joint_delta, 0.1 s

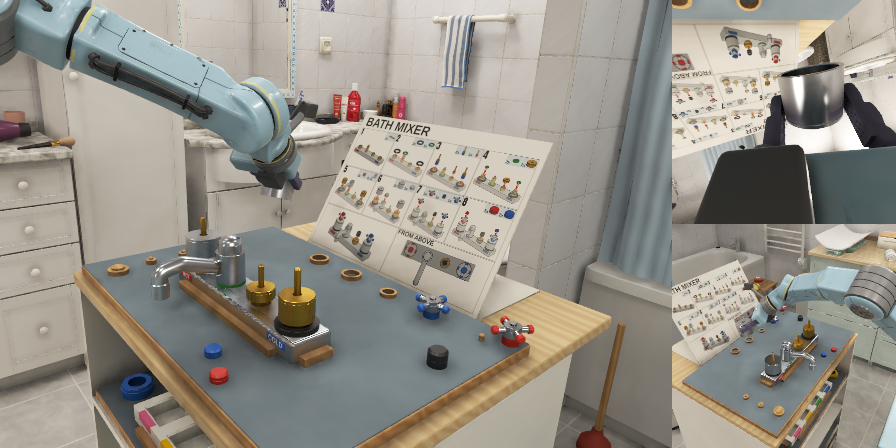R joints -45 45 -62 97 85 60 76, 706 134 979, 67 39 -63, -46 89 6, 54. Torso joints 422. Base. Camera 188 -541 1179, 64 70 -30, 75 -66 4

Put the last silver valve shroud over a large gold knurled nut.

R563452536557490574349491 B500500500
